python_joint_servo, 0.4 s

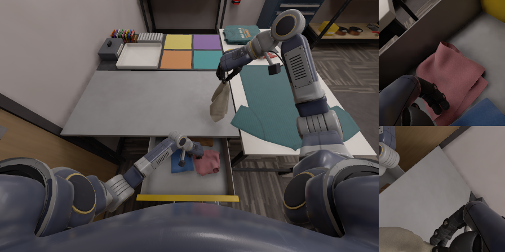R joints 37 69 -49 83 84 -93 -59, 539 -148 1063, 26 0 -97, 0 100 0, 0, tips 14 38 125, 25 49 125, 9 52 126, -10 43 56, -22 42 51. L joints 32 13 -76 78 35 -64 -55, 329 -25 671, 0 16 -99, 0 99 16, 27, tips 15 -26 124, 24 -68 125, 6 -68 125, -10 -41 66, -22 -39 59. Torso joints 592. Base. Head 0 60. Camera 100 -1 1436, 50 0 -87, 0 -100 0
right.servo_j([0.651, 1.203, -0.860, 1.443, 1.473, -1.616, -1.027])
right.gripper.move(0.000)
right.move_thumb(0.014, 0.038, 0.125)
right.move_index(0.025, 0.049, 0.125)
right.move_middle(0.009, 0.052, 0.126)
right.move_ring(-0.010, 0.043, 0.056)
right.move_little(-0.022, 0.042, 0.051)
left.servo_j([0.555, 0.225, -1.331, 1.369, 0.614, -1.116, -0.955])
left.gripper.move(0.027)
left.move_thumb(0.015, -0.026, 0.124)
left.move_index(0.024, -0.068, 0.125)
left.move_middle(0.006, -0.068, 0.125)
left.move_ring(-0.010, -0.041, 0.066)
left.move_little(-0.022, -0.039, 0.059)
torso.move(0.592)
base.move(0.000, 0.000, 0.000)
head.move(0.002, 1.048)

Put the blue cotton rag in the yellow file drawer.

right.move_thumb(0.018, 0.068, 0.112)
right.move_index(0.020, 0.038, 0.120)
right.move_middle(0.005, 0.040, 0.119)
left.servo_j([0.627, 0.210, -1.357, 1.441, 0.630, -1.164, -0.972])
left.gripper.move(0.028)
left.move_thumb(0.015, -0.025, 0.124)
left.move_index(0.024, -0.068, 0.126)
left.move_ring(-0.010, -0.041, 0.065)
left.move_little(-0.021, -0.039, 0.059)
head.move(0.004, 1.047)
